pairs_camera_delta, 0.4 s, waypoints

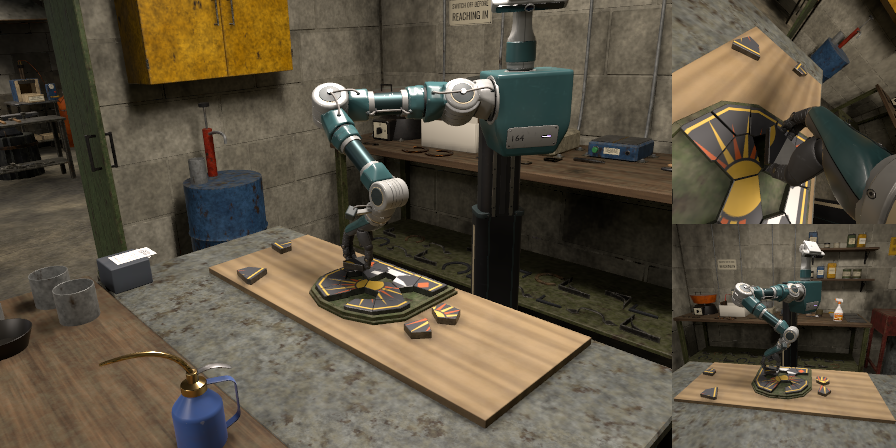R 60 95 1425, 6 94 33, -61 -22 76, 45, tips 15 16 124, 24 78 126, 6 74 125, -10 42 56, -22 42 51. Base. Camera 636, -6 -95 -32

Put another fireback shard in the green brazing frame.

position x=+59 y=+15 z=-17 rotation rx=-0.6 ry=-12.4 rz=-4.3 grip=-15 thumb thumb_x=+4 thumb_y=+38 thumb_z=-12 index index_x=-2 index_y=-21 index_z=-5 middle middle_x=-1 middle_y=-19 middle_z=-7 ring ring_x=+0 ring_y=-1 ring_z=+1 little little_x=+1 little_y=-1 little_z=+1 | base forward=+0 left=+1 turn_left=+0.0
